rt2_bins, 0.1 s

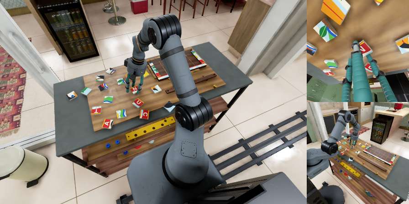R 576 32 38, -3 26 -97, 16 -95 -26, 58. Base. Camera 6 141 720, 52 -22 -82, -39 -92 0

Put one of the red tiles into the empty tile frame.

0 129 125 136 128 128 119 154 128 128 128
